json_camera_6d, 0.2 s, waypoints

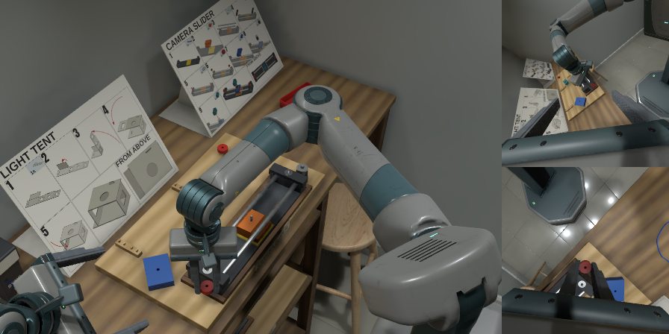R -92 250 1290, -1 72 70, -100 3 -4, 27. L -215 197 986, 41 -2 91, 55 80 -23, 128. Base. Camera 1983, 0 -72 -70
{"right": {"position": [-0.092, 0.250, 1.290], "rotation": [0.054, 0.697, -0.715, -0.998, 0.033, -0.044], "gripper": 0.027}, "left": {"position": [-0.215, 0.197, 0.986], "rotation": [0.727, -0.598, -0.338, 0.552, 0.801, -0.230], "gripper": 0.128}, "base": [0.000, 0.000, 0.000]}

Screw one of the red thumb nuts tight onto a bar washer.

{"right": {"position": [-0.092, 0.229, 1.284], "rotation": [0.597, 0.559, -0.576, -0.803, 0.418, -0.426], "gripper": 0.000}, "left": {"position": [-0.215, 0.197, 0.986], "rotation": [0.728, -0.597, -0.338, 0.552, 0.802, -0.229], "gripper": 0.128}, "base": [-0.001, 0.000, 0.000]}
